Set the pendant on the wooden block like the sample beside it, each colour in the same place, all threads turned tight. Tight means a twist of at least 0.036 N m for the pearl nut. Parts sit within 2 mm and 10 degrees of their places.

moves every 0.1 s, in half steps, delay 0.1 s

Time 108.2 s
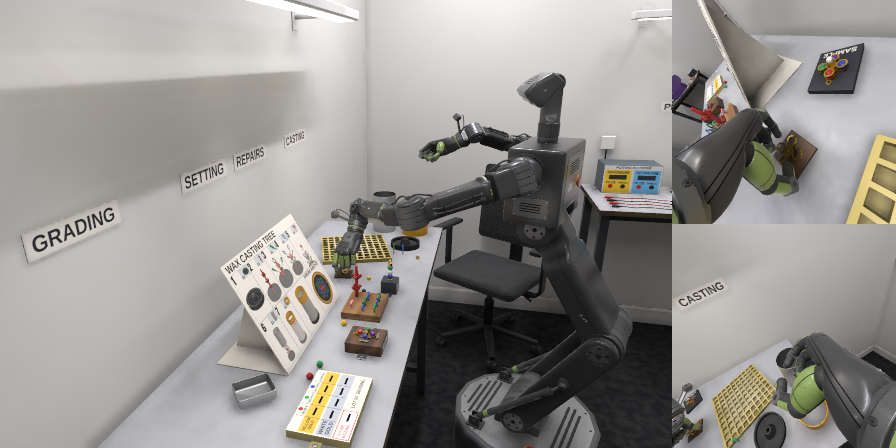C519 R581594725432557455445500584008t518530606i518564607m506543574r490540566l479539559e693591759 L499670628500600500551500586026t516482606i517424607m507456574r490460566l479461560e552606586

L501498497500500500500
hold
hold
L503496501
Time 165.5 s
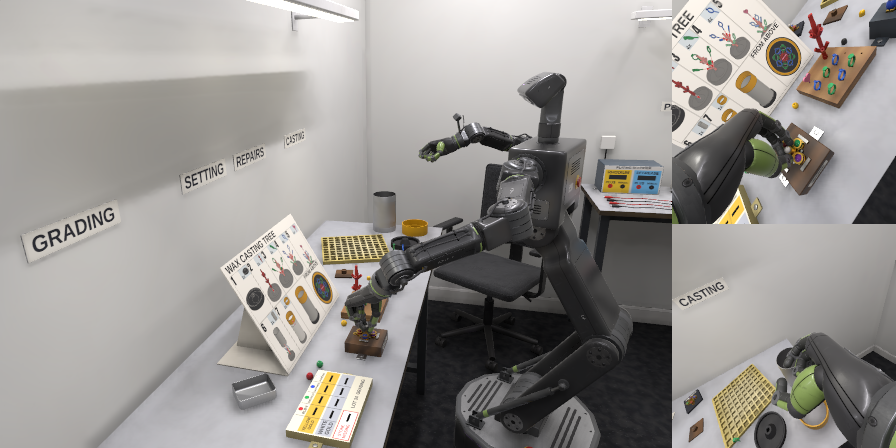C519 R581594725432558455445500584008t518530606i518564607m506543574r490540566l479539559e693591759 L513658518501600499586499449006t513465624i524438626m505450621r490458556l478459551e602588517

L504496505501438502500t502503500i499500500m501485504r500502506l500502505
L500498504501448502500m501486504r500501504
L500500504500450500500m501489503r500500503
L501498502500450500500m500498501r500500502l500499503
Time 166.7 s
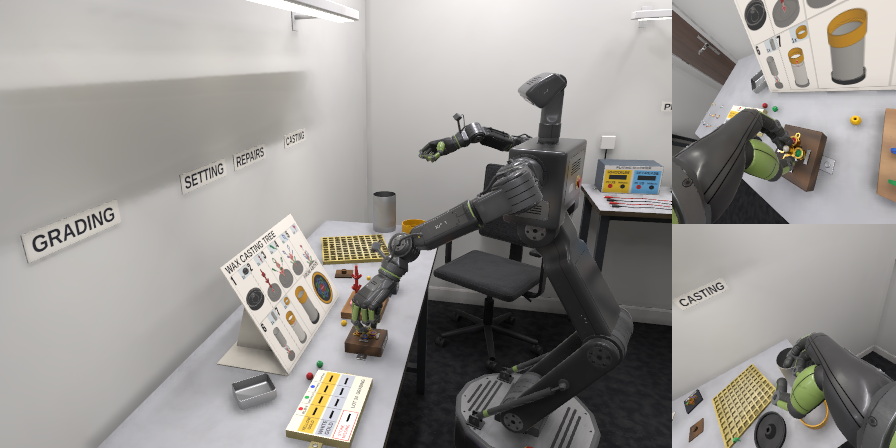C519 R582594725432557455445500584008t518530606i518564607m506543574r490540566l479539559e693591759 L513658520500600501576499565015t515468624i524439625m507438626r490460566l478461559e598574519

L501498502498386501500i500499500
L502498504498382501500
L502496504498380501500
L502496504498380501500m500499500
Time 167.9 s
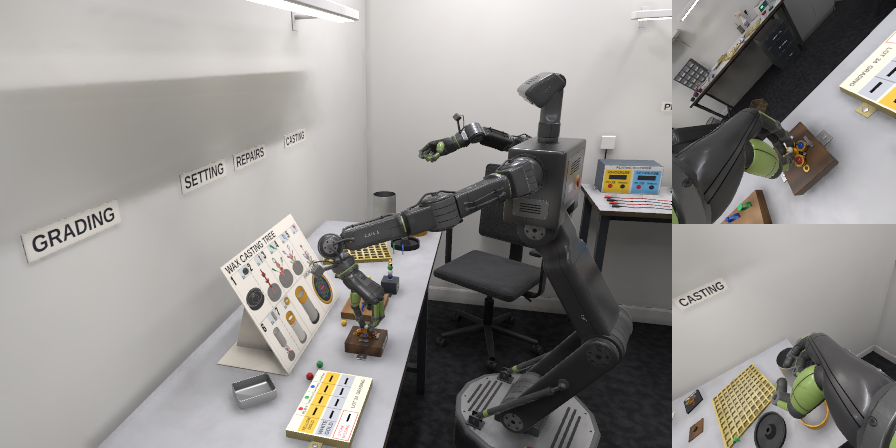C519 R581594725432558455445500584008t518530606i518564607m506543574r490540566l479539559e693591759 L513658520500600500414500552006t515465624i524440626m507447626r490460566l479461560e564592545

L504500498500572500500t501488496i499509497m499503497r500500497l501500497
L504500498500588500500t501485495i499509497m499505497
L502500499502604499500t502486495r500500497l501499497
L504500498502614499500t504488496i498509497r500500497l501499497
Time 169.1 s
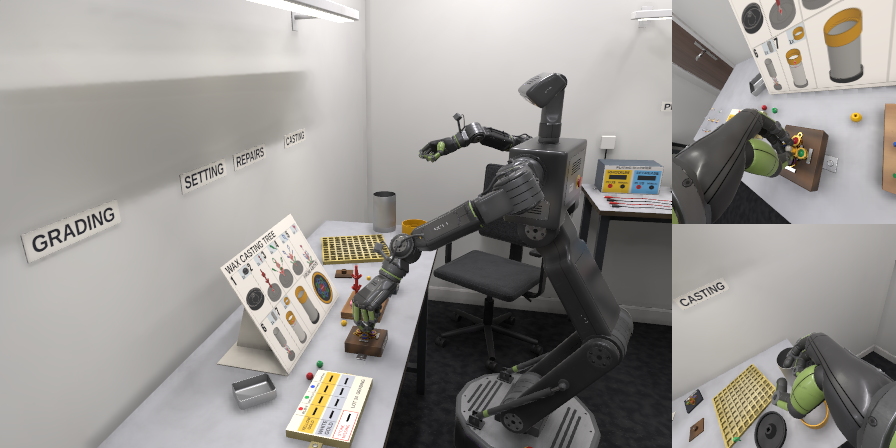C519 R582593724432557455445500584008t518530606i518564607m506543574r490540566l479539559e693591759 L513658519500600500593500537000t514460623i524441626m506451623r491459558l479459552e602572518

L502502504502542499500
L502502504502542499500
L502502504502540499500i497514495r500499499
L501500502502542499500e515542489
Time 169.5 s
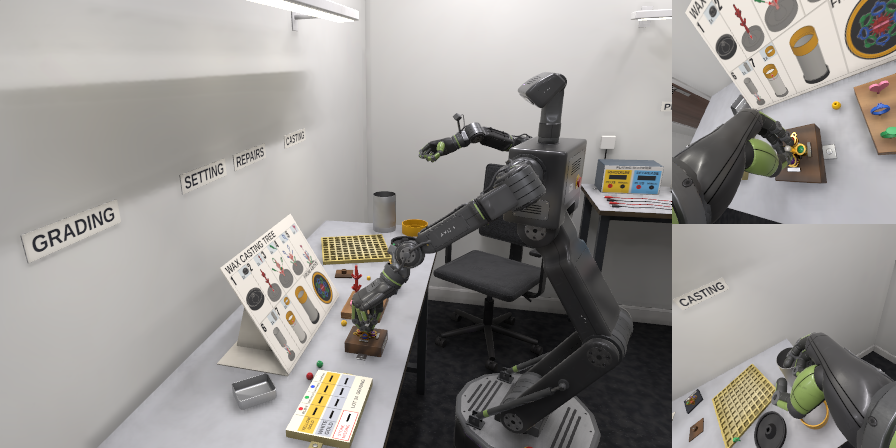C519 R581594724432558455445500584008t518530606i518564607m506543574r490540566l479539559e693591758 L513658519500600500600500506000t514460623i525441626m505451623r490458557l478458551e602570518

L502502504502546499500
L503502505502550499500
L503500505501550497500t506491497r500499499
L503500505503552497500
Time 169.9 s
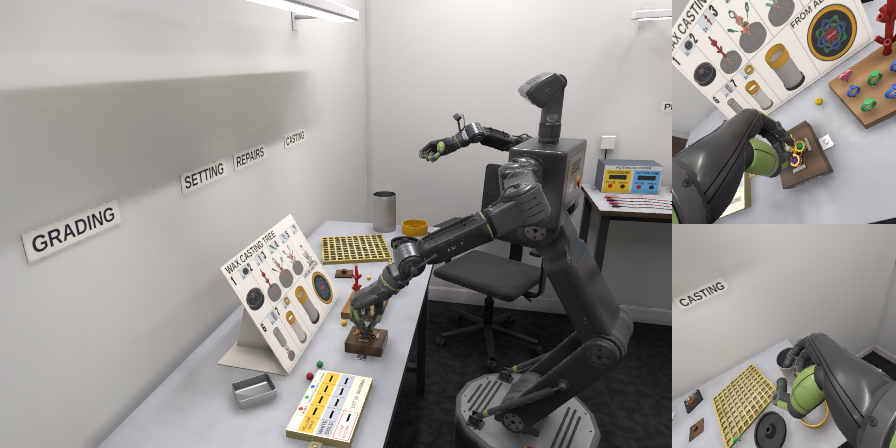C519 R582594724432557455445500584008t518530606i518564607m506543574r490540566l479539559e693591759 L513658518499600499597501475000t514460623i525441626m505451623r490458556l478458551e605580516

L502502504503564497500
L502500504503582497500
L502498504501576497500t504495498i498508497
L504496505502542499500t501499500i500501500m500500501
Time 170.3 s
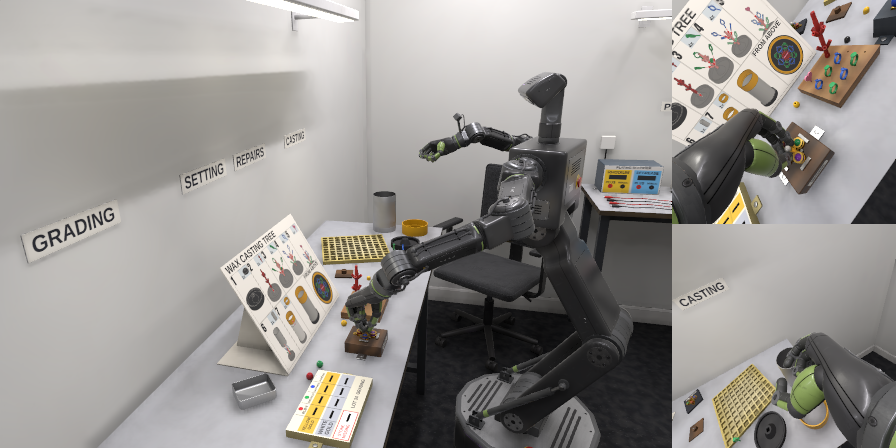C519 R582594725432557455445500584008t518530606i518564607m506543574r490540566l479539559e693591759 L513658518500600500573500432000t514460623i525441626m505451622r490457556l478458551e599589518

L506496504502496499500t500501500i500498500m500498500
L508498503501452497500t500503500i500495500m500495500
L509498505501422497500t500504500i500495500m500494500
L507496506502424499500
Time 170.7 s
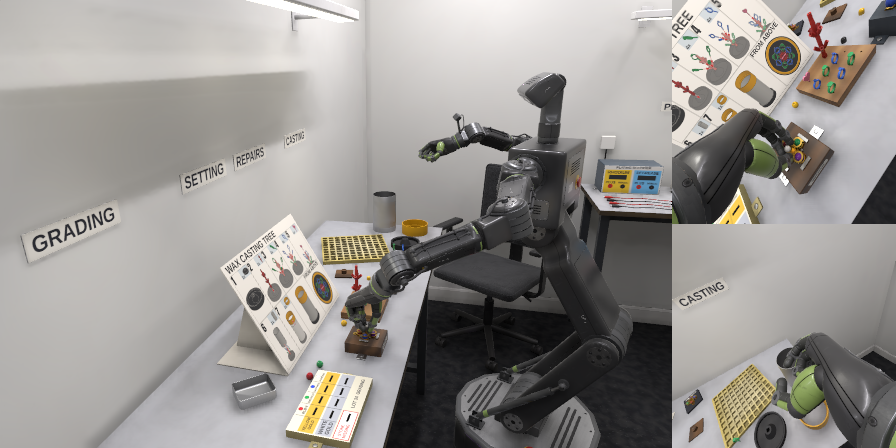C519 R582594724432557455445500584008t518530606i518564607m506543574r490540566l479539559e693591759 L513658518501600499585499448006t513464623i525437626m505448622r490457556l478458551e602587517

L503496505501438502500t500501500
L501496506501446502500i500499500m500499501
L500496504502448499500
L502498504502452499500
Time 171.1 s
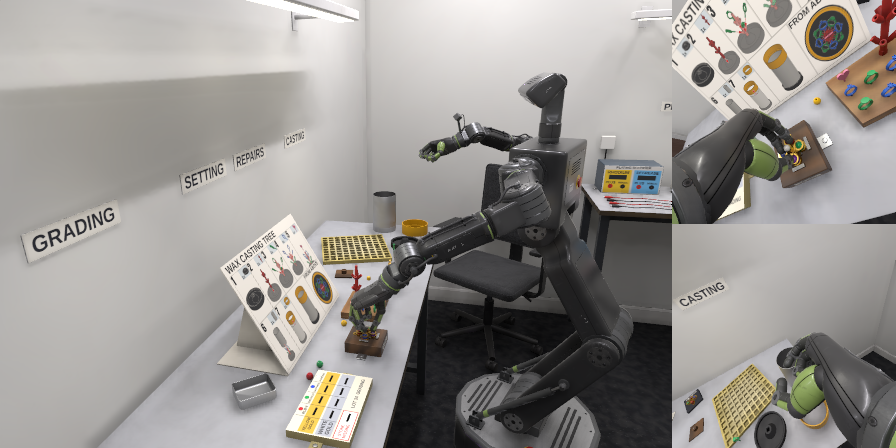C519 R582594724432557455445500584008t518530606i518564607m506543574r490540566l479539559e693591759 L514658518500600500599500483010t513465623i525436626m505445623r490457556l478458551e605580516

L502498504500454500500e482450513
L502498504500456500500i500499500
L502500504501456502500e489490505
L502500504501456502500m500501499
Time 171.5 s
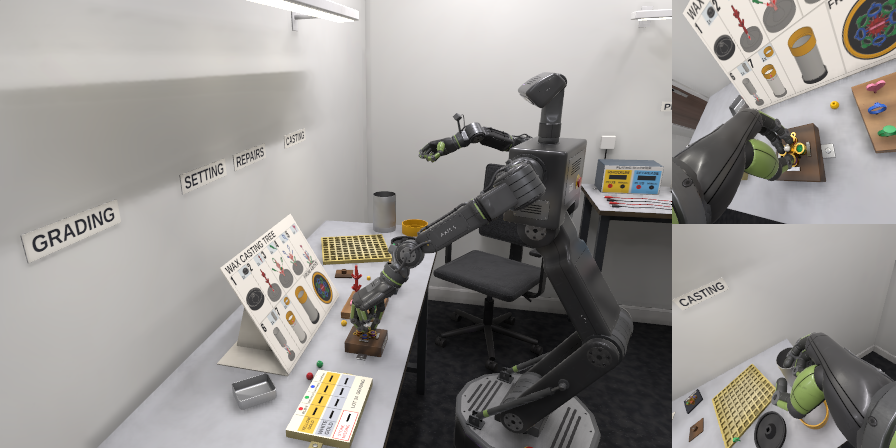C519 R582594725432557455445500584008t518530606i518564607m506543574r490540566l479539559e693591759 L514658519501600500599499516010t513465623i525436626m505444624r490457556l478458551e602570518

L501498502500458500500
L499498503500448500500
L499498503498424501500i501498501m500502500
L499498503498404501500i501497501m500502500
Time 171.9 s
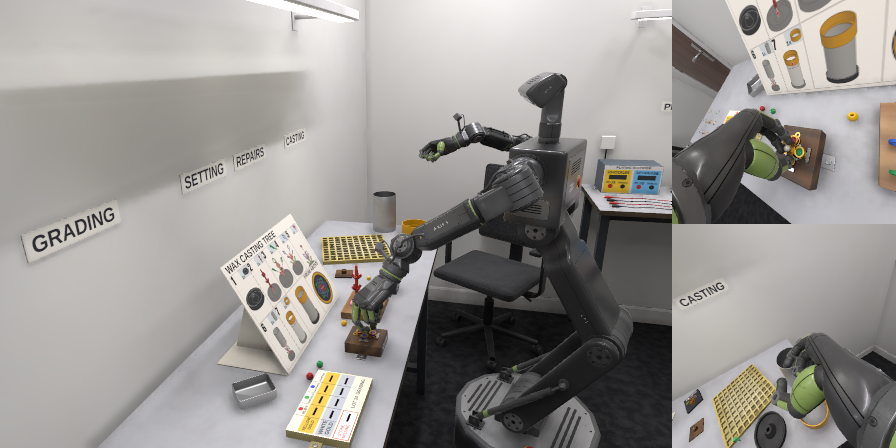C519 R582594724432557455445500584008t518530606i518564607m506543574r490540566l479539559e693591759 L514658519500600501586500551009t513465623i524438625m505444623r490457556l478458551e601571518

L499498503498390501500i501497501
L501498502498382501500
L502496504498380501500i499500500m500498500r500500501
L503496503500380500500
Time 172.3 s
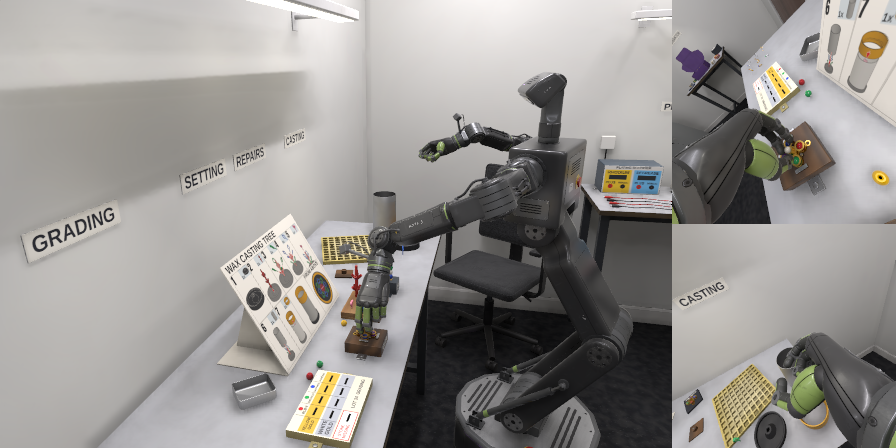C519 R581594724432558455445500584008t518530606i518564607m506543574r490540566l479539559e693591758 L513658520499600500511500599010t513465623i525434627m505446623r490457556l478458551e585580525

L503496503499380498500t501500500i499501499m500497500r500501502l500501501
L503496503499382498500t502498501i499509499m501500502r500502510l501503508
L504496505500396500500
L503496503500410500500t501497501m501501502r500501507
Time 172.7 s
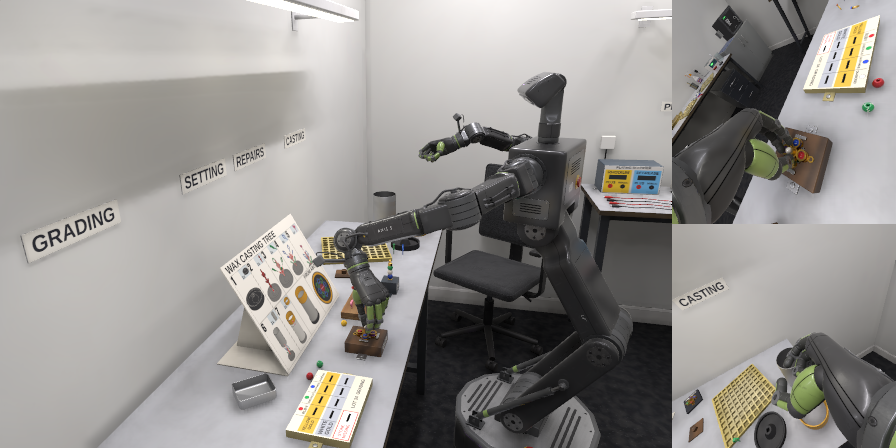C519 R581594725432558455445500584008t518530606i518564607m506543574r490540566l479539559e693591759 L513658520500600500440500580008t514465624i524439626m506444624r490459562l479461556e573587535

L503496501500426500500t501500500i500502499m500504500
L503498503498458501500t501501500
L504500500498494501500t501498499i499502499m500500499
L504500498500534500500t501492498i499505499m500501499r500500499
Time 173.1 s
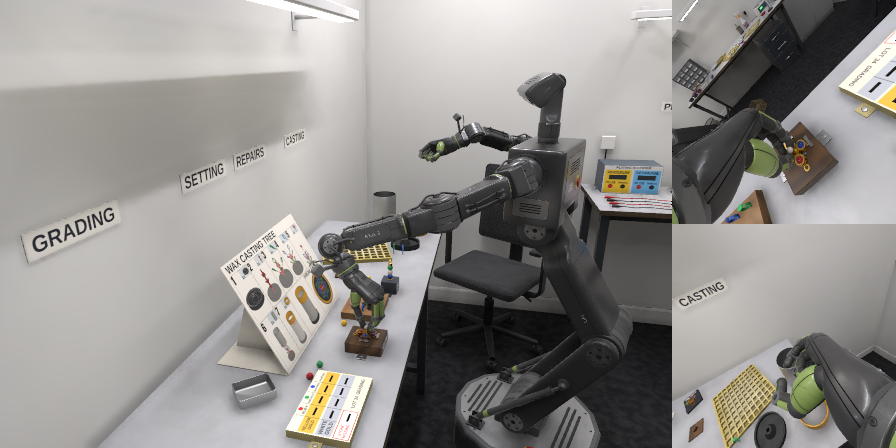C519 R581594725432558455445500584008t518530606i518564607m506543574r490540566l479539559e693591759 L513658520500600499413500549005t515464624i524442625m506447625r490460566l479461559e564593545

L504500498500564500500t501488497i499507499m500502499r500500497l500500498
L504500498502580499500t501491498i499506499m500502500l501500497
L504500498502596499500t502492498i498507498m500501500r500500497
L504502498502612499500t503491497i498508497m500501499r500500497l501499497
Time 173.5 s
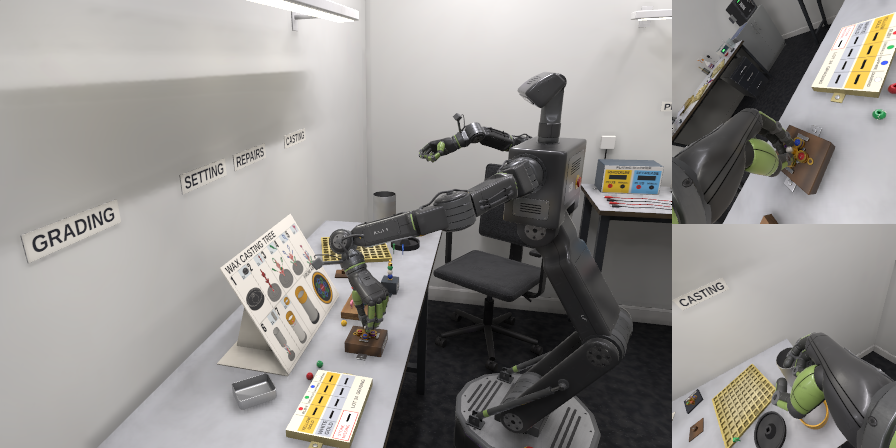C519 R582594725432557455445500584008t518530606i518564607m506543574r490540566l479539559e693591759 L513658520500600499453500588001t513462624i524442626m506449624r490460563l479461557e574587534

Re500500500 L504502498502618499500t503489497i498509497m500502499r500500497e574458440
L502502499502620499500t504488496m500502499r500500497l500500498
L503502501502620499500t504487496i498509497r500500497l500500498
L503502501502618499500i498510496l500500498e576460463
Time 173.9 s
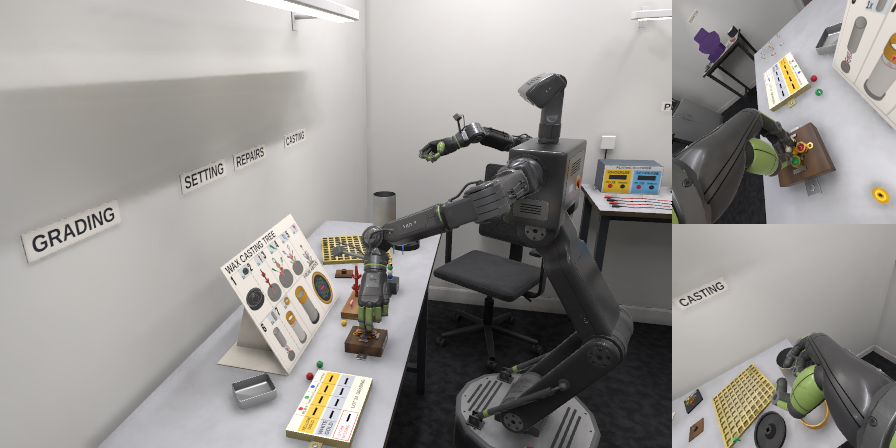C519 R582594725432557455445500584008t518530606i518564607m506543574r490540566l479539559e693591759 L513658519500600500537501593000t513460624i524442626m506450623r491460560l479461554e590578522

L503504501502616499500t504489496r500499497l500499498
L503504501502610499500t505490496
L503502501502584499500
L503502501502558499500t506491497r499499499l500499499
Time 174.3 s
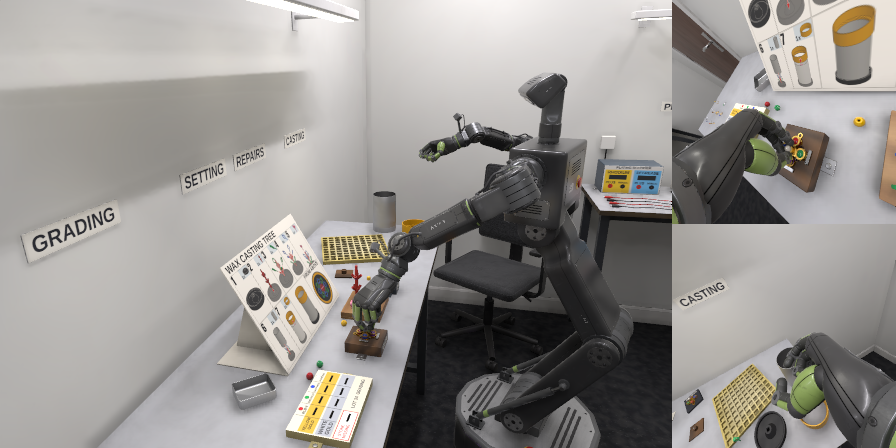C519 R582593724432557455445500584008t518530606i518564607m506543574r490540566l479539559e693591759 L514658519500600500591500542000t513459623i525441626m506451623r491459557l479460552e600571518

L503502501502544499500
L501502502502540499500
L501502502500540500500i497513496r500498499l500499500
L501500502500540500500
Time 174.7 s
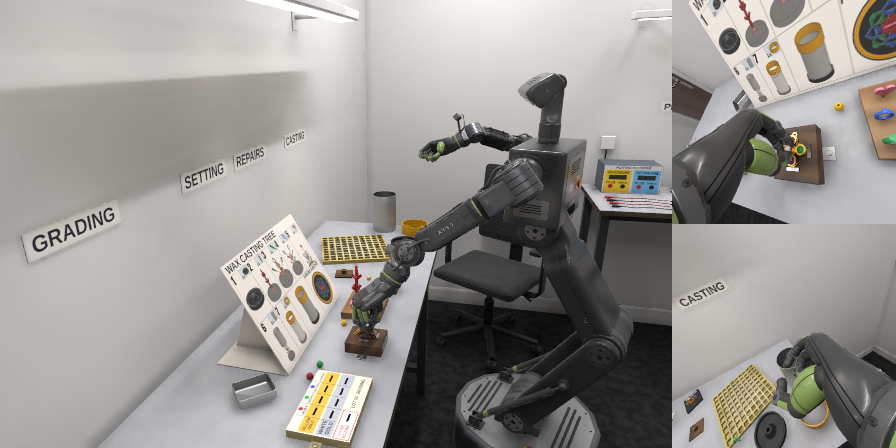C519 R582594724432558455445500584008t518530606i518564607m506543574r490540566l479539559e693591759 L513658519501600500599499516000t513459623i525441626m506451622r490458556l478459551e601568519

L501500502500542500500t507491497i497514495
L501502502500546500500
L502500504502548499500
L502500504502548499500
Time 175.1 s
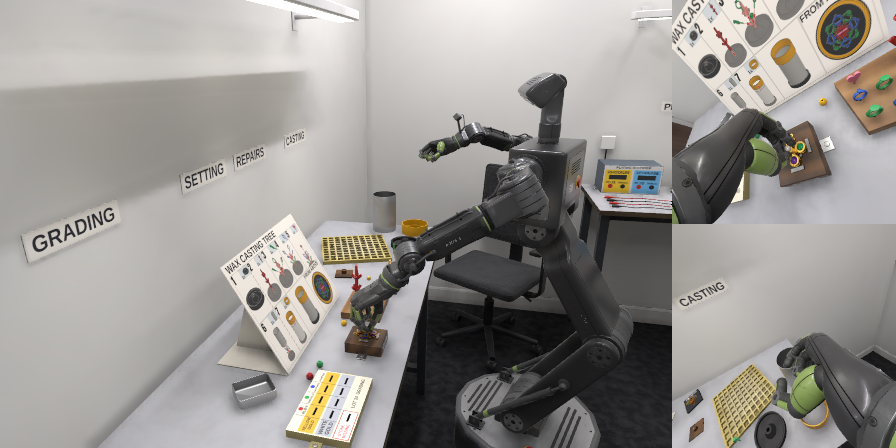C519 R582594724432557455445500584008t518530606i518564607m506543574r490540566l479539559e693591759 L513658518500600500599500484000t513459623i525442626m506451622r490457556l478458551e604575517

L502502504500548500500t508491497
L502502504500562500500
L502502504501580497500
L502500504501580497500
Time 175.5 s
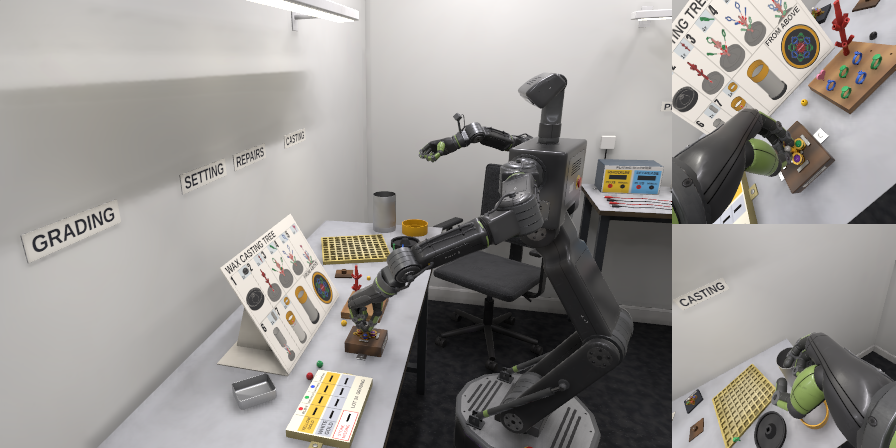C519 R582593724431557455445500584008t518530606i518564607m506543574r490540566l479539559e693591759 L513658518500600500579500439000t513460623i525442626m506452622r490457556l478458551e599588518

L503498503502548499500
L505498502500518500500
Lt509489496i496512495
hold
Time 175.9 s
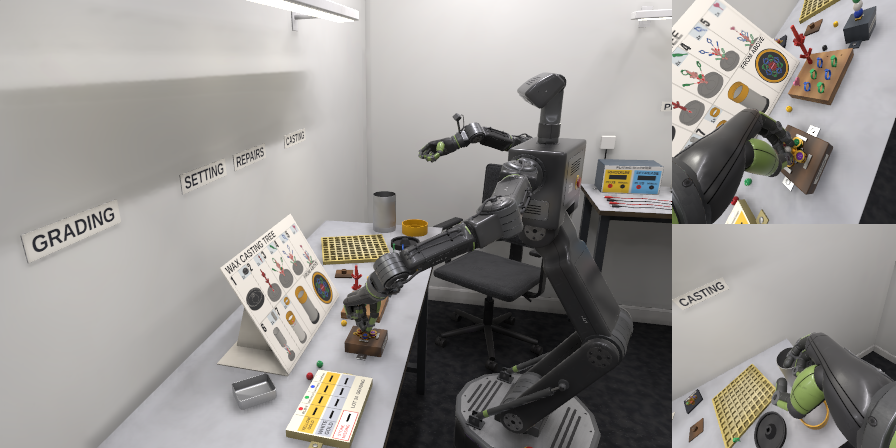C519 R581594725432558455445500584008t518530606i518564607m506543574r490540566l479539559e693591759 L513658518500600500564500423000t513461624i525443626m506452622r490457556l478458551e593589520

Lt507491497i497510496
L504498500499498498500t502496499i500504499
L504498500499492498500t500501500i501499500m500499500
L504500500499462498500t500503500i501497500m500497500
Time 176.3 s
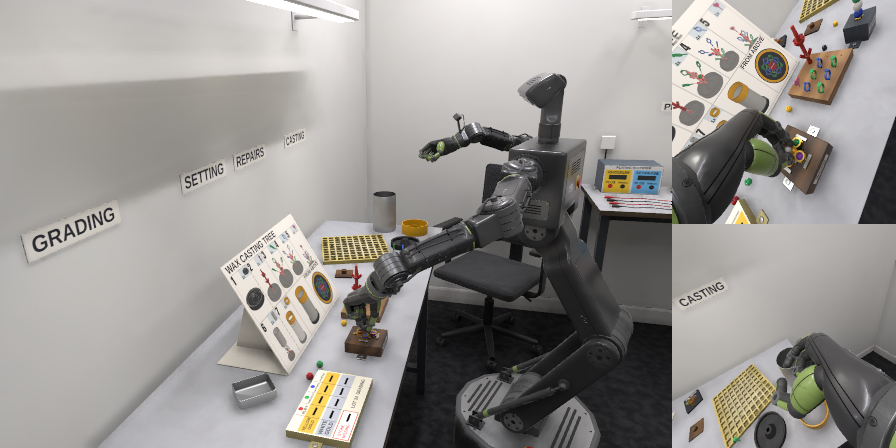C519 R581594725432558455445500584008t518530606i518564607m506543574r490540566l479539559e693591759 L513658518500600500566500425000t513462624i525442626m506452622r490457556l478458551e594589520

L507500501500428500500t501505500i500495500m500494501
L507496501501420502500t502506500m500488502r500501502l500500502
L505496502501432502500t502505501i499498500m501486504r500502506l500501503
L502498504498444501500t501502501i499501500m501486504r500502504l501503504
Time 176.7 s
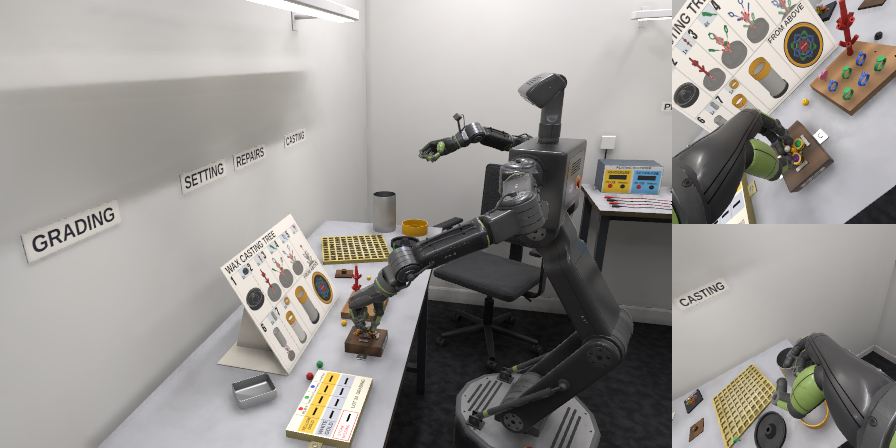C519 R582593724431557455445500584008t518530606i518564607m506543574r490540566l479539559e693591759 L513658518500600500594500466013t514468624i525437626m506442623r490458558l478459553e604583516

L501498502498450501500m501490503r500502506l501502505
L500498500500452500500m500498501r500501505l500500503
L502498499501454502500m500503500l500500503
L503498503501456502500m500505499e475448518
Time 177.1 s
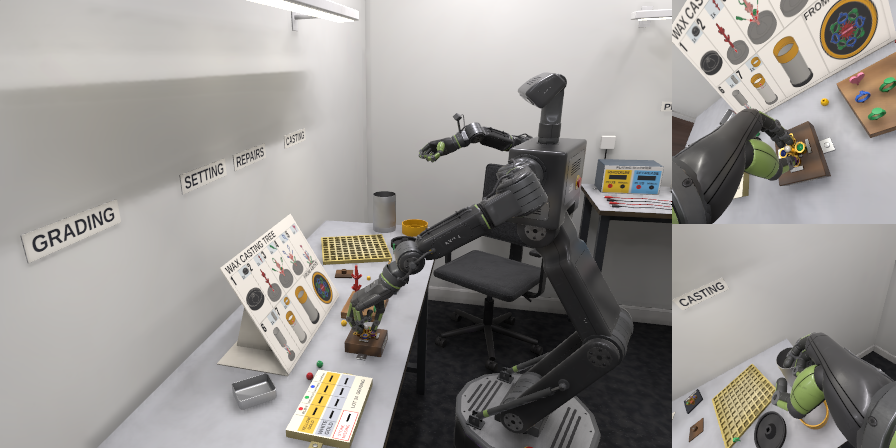C519 R581594725432558455445500584008t518530606i518564607m506543574r490540566l479539559e693591759 L513658519501600500600499497017t514468625i524438626m507434626r490460564l478460557e603574517

L504498505500460500500i500500499r500500501e483470512
L503498503500460500500r500500501l500500501
L502498499500460500500
L502498499500460500500m499501500
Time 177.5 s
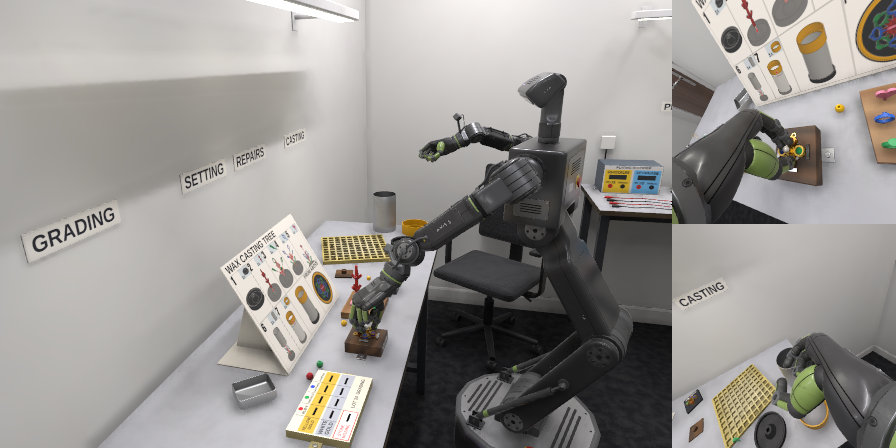C519 R581594725432558455445500584008t518530606i518564607m506543574r490540566l479539559e693591759 L513658519500600501596500529015t514468625i524438625m507438625r490460566l478461559e599567519

L502498499498446501500t501494499i500503500m499505500l501500501
L502498499498420501500
L501496502499414503500t500495500i500498501m500505500
L503498501498446501500t500497500m500505500
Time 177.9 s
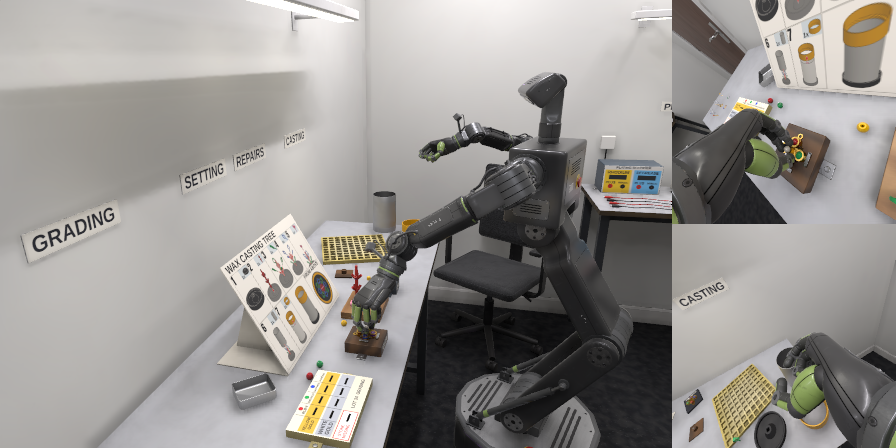C519 R581594724432558455445500584008t518530606i518564607m506543574r490540566l479539559e693591759 L513658519500600500569500572007t515463624i524440625m506442625r490460566l479461560e595571520

L503498501500498500500t500502500m500505500
L504500500502554499500t501497499i499503499m500501499
L505502497502586499500t501492497i499506498m500502498r500500498l500500498
L504500498500574500500t501486495i499508497m500503497r500500497e522482494
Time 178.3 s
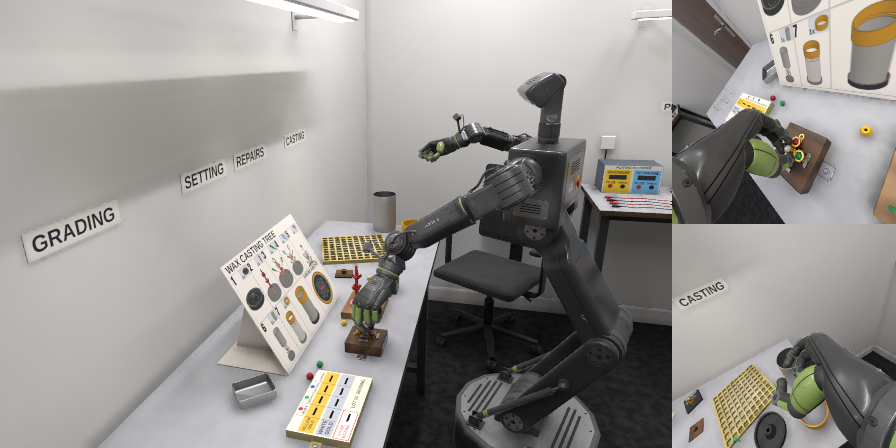C519 R581594725432558455445500584008t518530606i518564607m506543574r490540566l479539559e693591759 L513658519500600500581500558007t515463624i523438626m506445625r490460566l479461560e596570520

L503500501500550500500i499509498m500504498l501500497
L502500504502538499500t501490497r500500497
L502500504502536499500r500500497l501500498
L501500502500536500500t501492497r500500497l500500498
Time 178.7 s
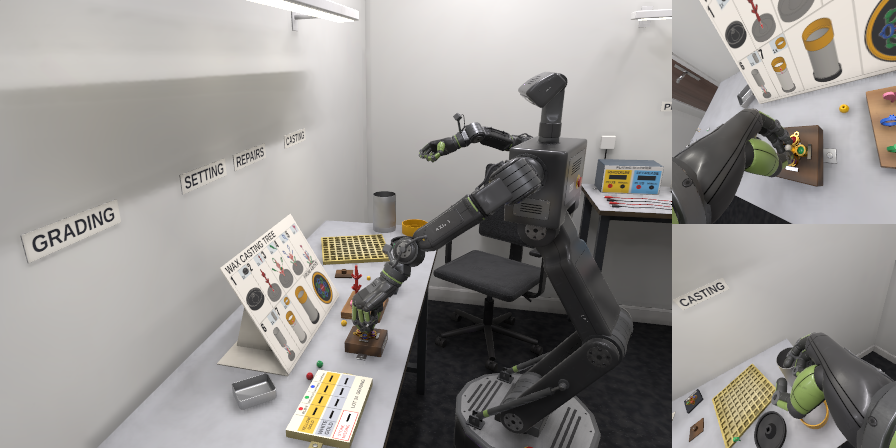C519 R582594724432558455445500584008t518530606i518564607m506543574r490540566l479539559e693591759 L514658519500600500598500521001t516459623i523438626m506449623r490460562l479461556e599566520

L501500502500536500500i499509497r500500497l500500498
L501500502500538500500t500490497i499511497m500502500r500500497l500500498e521542484
L501500502500542500500
L501500502502546499500r500499498l500499498
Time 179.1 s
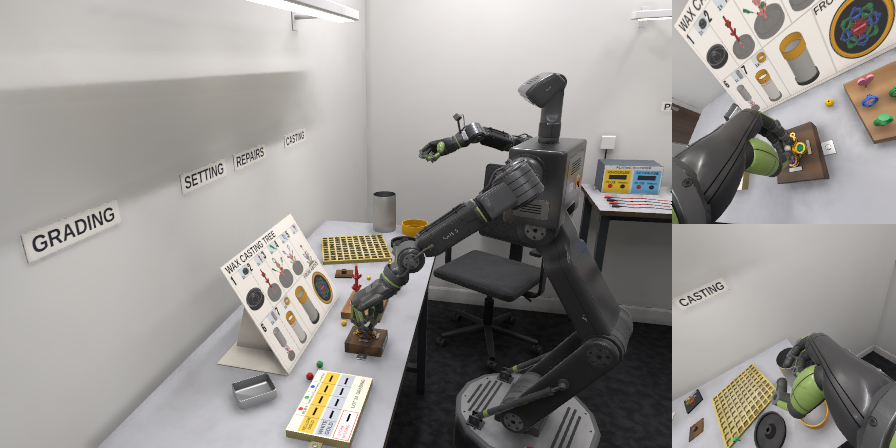C519 R582594725432557455445500584008t518530606i518564607m506543574r490540566l479539559e693591759 L513658518500600500600500497001t516460623i524439626m506450623r491460559l479461554e601569518

L501500502502548499500
L500502504502548499500
L500502504499554498500t500490496i498510496m500499500r499499498l500499499
L499500503499568498500
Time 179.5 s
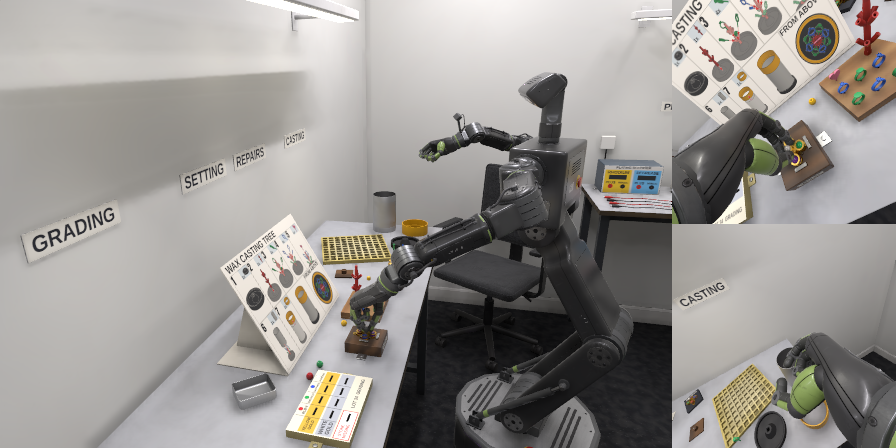C519 R582593724432557455445500584008t518530606i518564607m506543574r490540566l479539559e693591759 L513658518500600500591500458000t516460624i524439626m506452622r490459557l479459552e603584516

L501500502502578499500
L499498503502566499500m500497502r500498499l500499499
L499496503500536500500
L502496504500512500500t497490496m500495502
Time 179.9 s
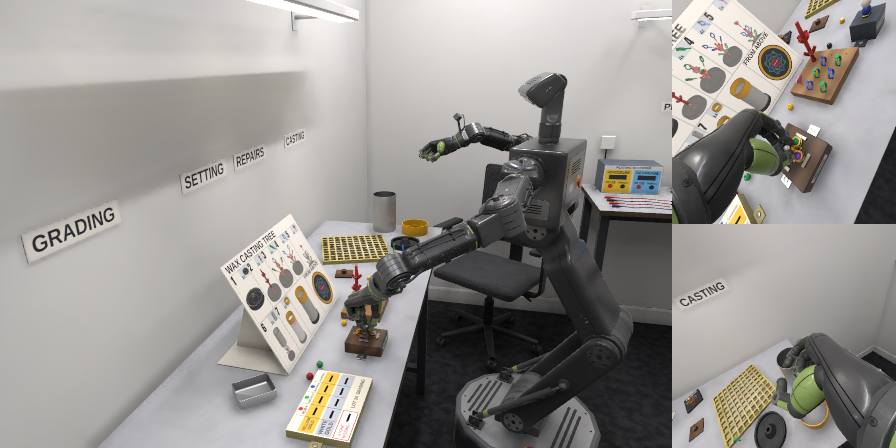C519 R581594724432558455445500584008t518530606i518564607m506543574r490540566l479539559e693591759 L513658518500600500565500424000t518459623i524440625m506452622r490457556l478458551e593589520

hold
L502498504t496490496i498510497m500497501
Lt497493498i499507498
L500496504500498500500t499498499i500502499m500499500
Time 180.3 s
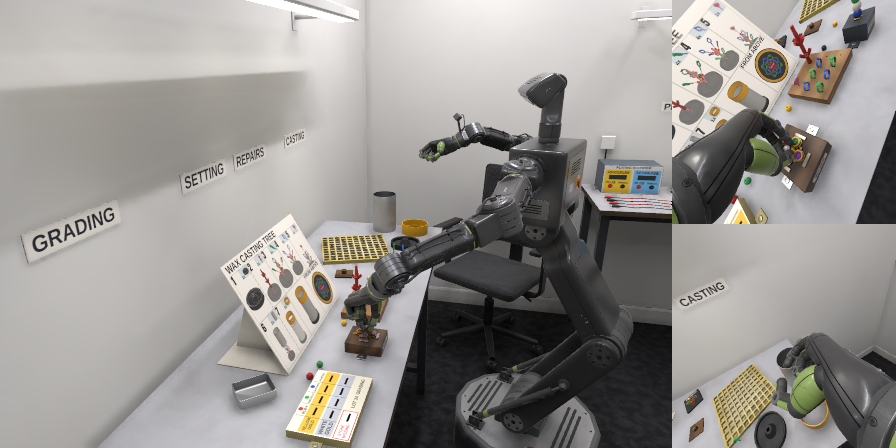C519 R582594724432557455445500584008t518530606i518564607m506543574r490540566l479539559e693591759 L513658518500600501564501423000t518459623i524440625m505452621r490457556l478458551e593589521

L500496504499490498500t500501500i500499500
L503498505499460498500t500503500i500496500m500496501
L504500505497428499500t500503500i500496500e564482473
L506496504498422501500m500496501
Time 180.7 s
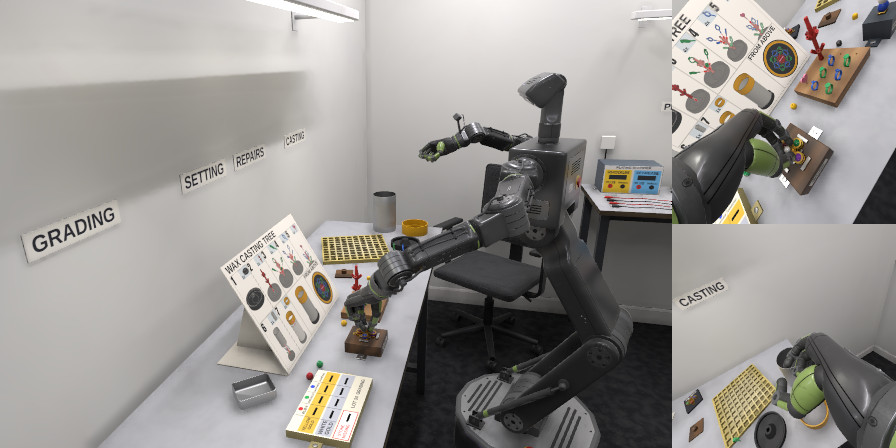C519 R581594724432558455445500584008t518530606i518564607m506543574r490540566l479539559e693591759 L513658518501600500583499445004t517463624i524437625m505450621r490457556l478458551e600587517

L506496504499436503500i500502500m500497501
L503498503501446502500
L501498502501450502500
L503498501498450501500
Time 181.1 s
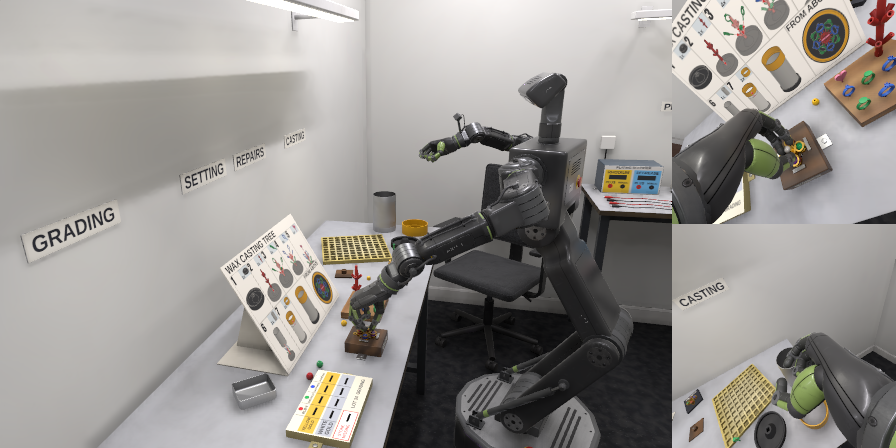C519 R582594724432558455445500584008t518530606i518564607m506543574r490540566l479539559e693591759 L513658519500600500599500485005t518464624i524439625m505447622r490457556l478458551e604577516

L503498503498454501500
L504498505500458500500
L503500503502458499500e483480510
L503500503502460499500
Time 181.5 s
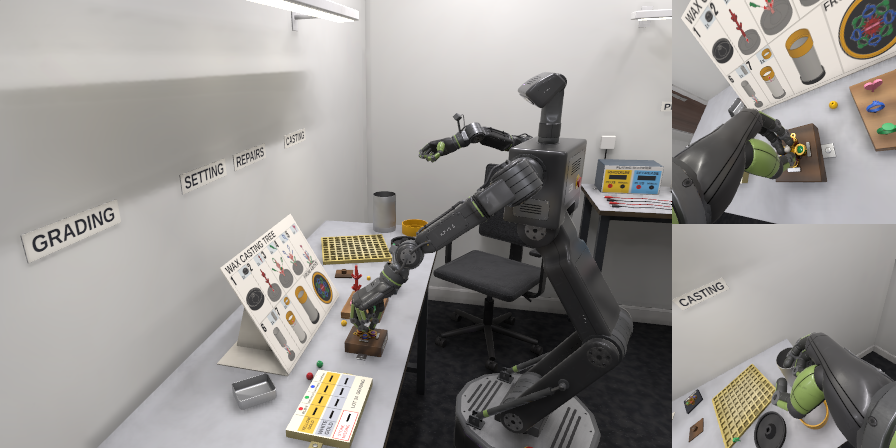C519 R581594725432558455445500584008t518530606i518564607m506543574r490540566l479539559e693591759 L513658519501600500599499516006t518464624i524439625m505447622r490457556l478458551e600567519

L501498502501460502500
L501498502499458503500m500501500
L503498501498442501500
L501498502500416500500m500501499
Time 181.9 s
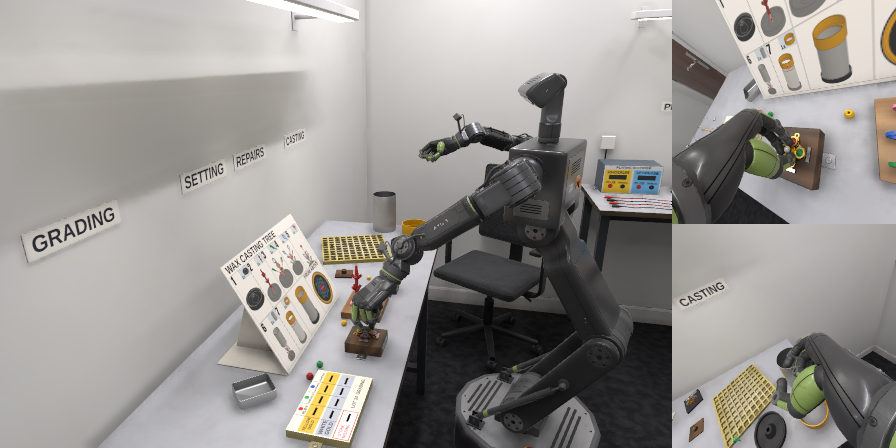C519 R582594724432558455445500584008t518530606i518564607m506543574r490540566l479539559e693591759 L513658519500600500587500549005t518464624i524439625m505447622r490457556l478458551e599569519

L501498502500394500500
L501498502498384501500
L501496502498382501500
L502496504498380501500
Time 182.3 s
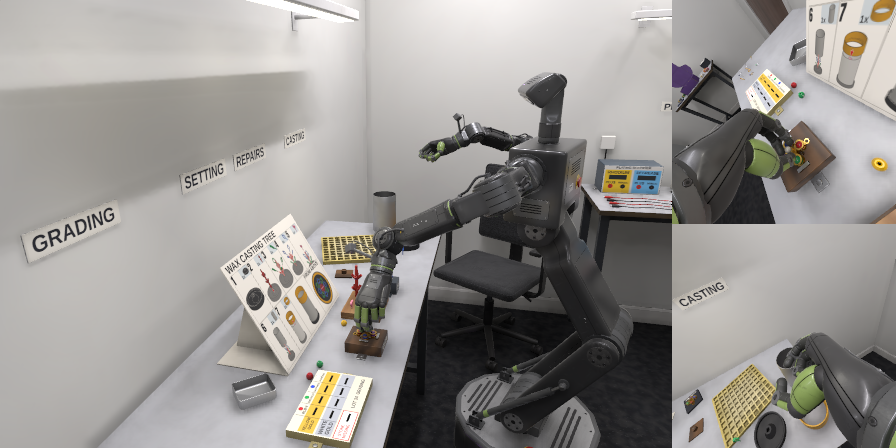C519 R581594725432558455445500584008t518530606i518564607m506543574r490540566l479539559e693591759 L513658520499600500525500597005t518464624i524439625m505448621r490457556l478458551e587578524

L502498504500380500500m500499501
L503498503500380500500
L503496503499388498500t497497501i499505500m501498504r500503510l501503509
L503496503499402498500t497502500
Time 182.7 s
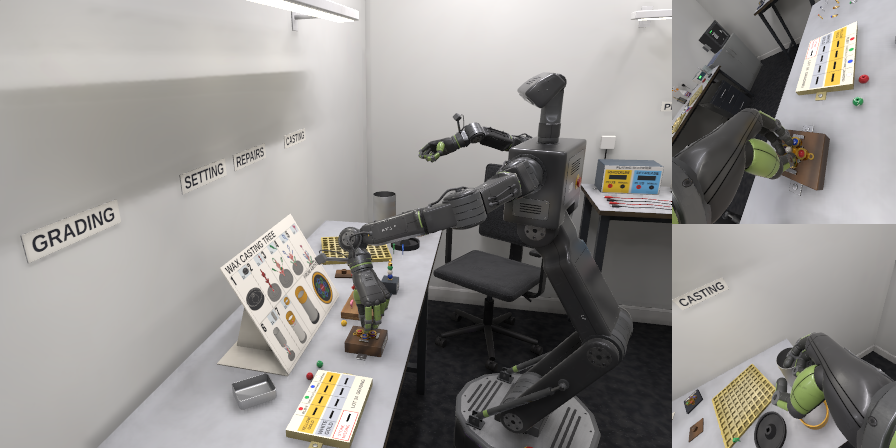C519 R581594725432558455445500584008t518530606i518564607m506543574r490540566l479539559e693591759 L513658520499600500450500586006t517464624i524439625m505447622r490457556l478458551e575586532

L505498502500414500500t498502500i499505500m501500502
L505498502498438501500i500499500m500504501r500500503e459516554
L505498502498472501500t501492498i500502499m500501499
L502496499501512502500t501488497i499503498m500502498r500500498l500500498
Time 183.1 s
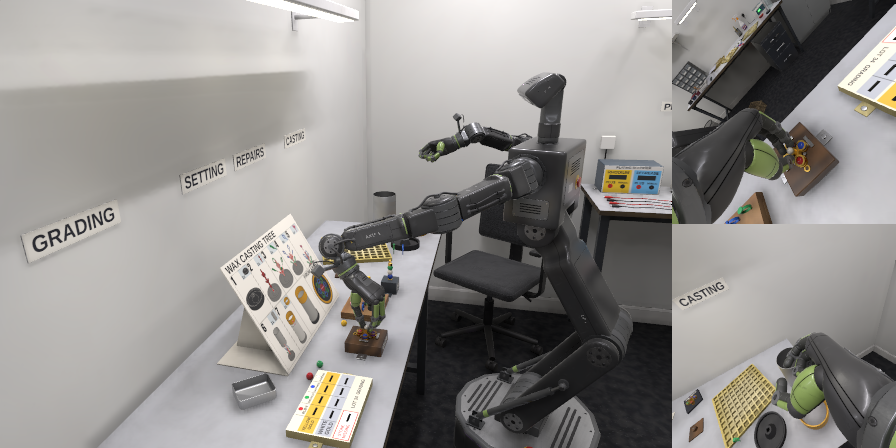C519 R581594725432558455445500584008t518530606i518564607m506543574r490540566l479539559e693591759 L513658520500600500412500547005t515465624i524441626m506448625r490460566l479461560e563593546

L503500497500550500500i499505498r500500497
L503500497500574500500t501495499m500499500l501500497
L504500498500590500500m500499500r500500497l501499497
L503502497502606499500r500500497
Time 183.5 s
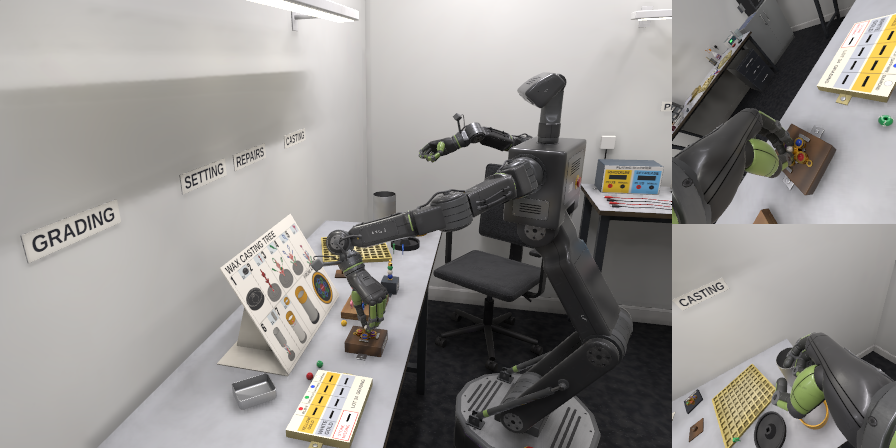C519 R582594725432557455445500584008t518530606i518564607m506543574r490540566l479539559e693591759 L513658520500600499444500583002t515462624i524441625m506448624r490460563l479461557e572588535

L504502498502616499500t501494499i499506499m500501500l500500498
L502502499502620499500t501493498r500499497l500500498
L503502501502618499500t500491498i499507498
L502502499502618499500t499491497i498508497l500499498e576452461
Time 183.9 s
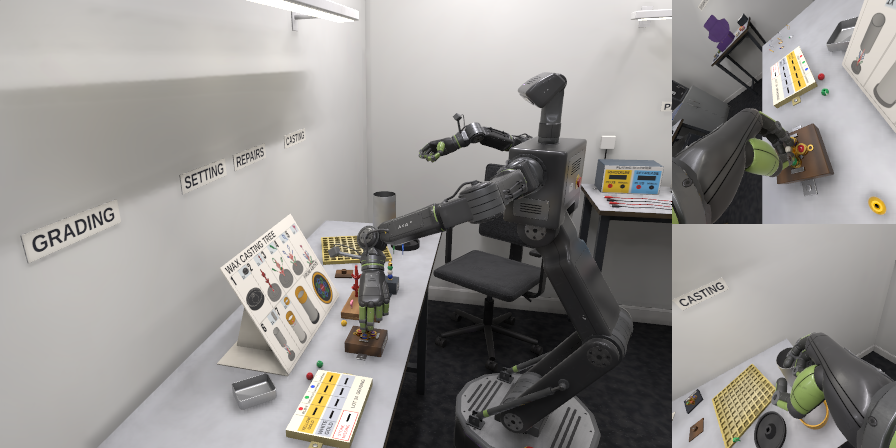C519 R582594725432557455445500584008t518530606i518564607m506543574r490540566l479539559e693591759 L513658520500600500527500596001t517461624i524441626m506450623r490459559l479460554e587578524

L502502499502618499500r499499499
L502504499502614499500i498510497l500499499e562470476
L504502498502598499500t498491497i498510497r500499499
L502502499502568499500
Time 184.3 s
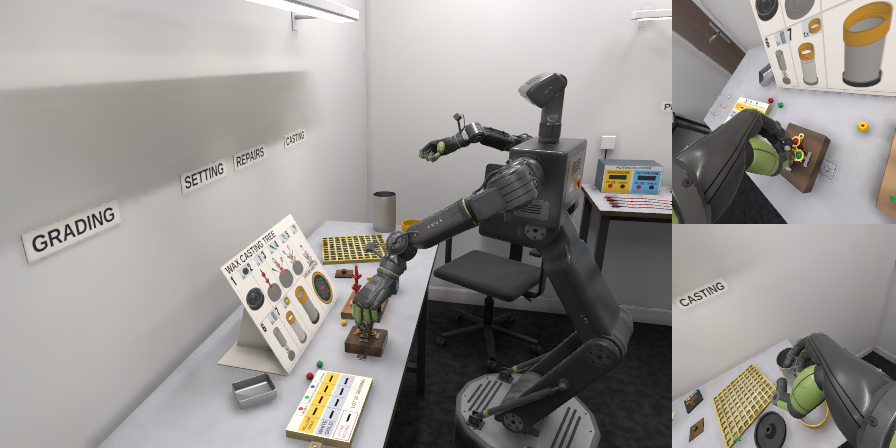C519 R582593724432557455445500584008t518530606i518564607m506543574r490540566l479539559e693591759 L514658519500600500588500547000t517460624i524439626m506451623r490458558l478459553e600571518

L501504502500548500500t497490496m500499500r500499498l500499499
L501504502500542500500
L501504502502540499500i498513495m500498501e500500500
L500502500500538500500t497492497i498514495l500500499
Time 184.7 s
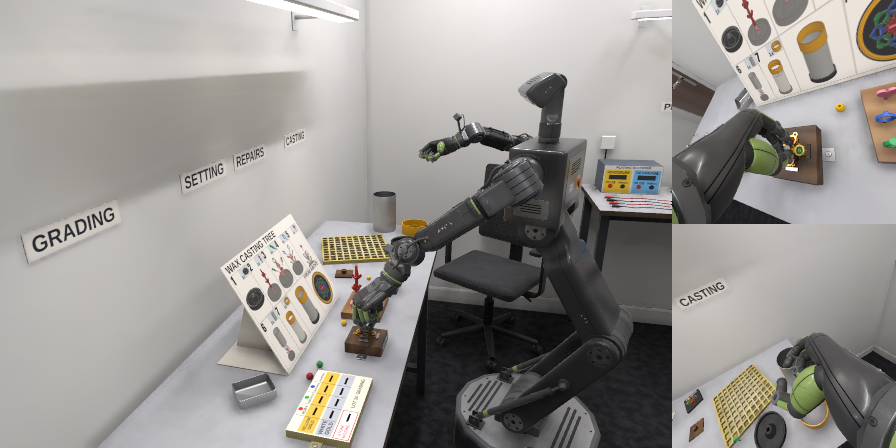C519 R582594724432557455445500584008t518530606i518564607m506543574r490540566l479539559e693591759 L514658519500600500599499516000t517458623i524439626m506451622r490457556l478458552e601568519

L497502499500540500500e517538488
L497500499500544500500
L498500501502548499500
L498500501502548499500m501495503
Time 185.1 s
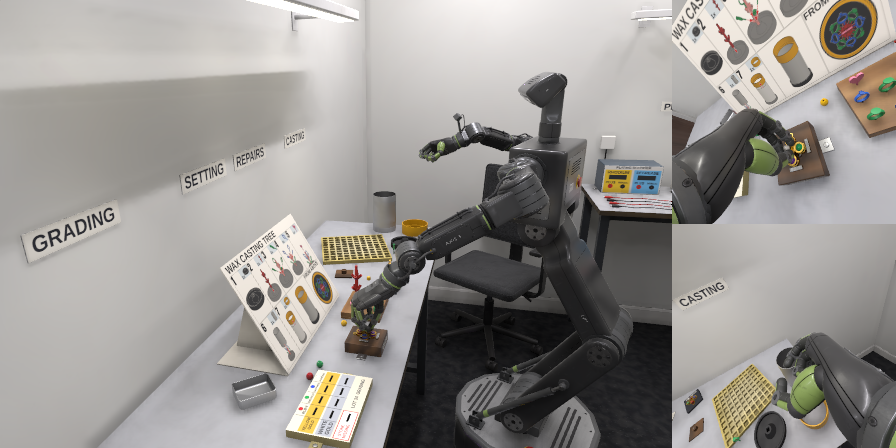C519 R582594724432557455445500584008t518530606i518564607m506543574r490540566l479539559e693591759 L514658519501600500599499484000t517459623i525441626m505453621r490457556l478458551e604577516

L496500502500548500500
L496500502500554500500t499490496i497509497m500498501
L496500502502570499500t499492497i497507497m500497502
L495500503502586499500t498498499i498505498m501494503r500500501l501500501
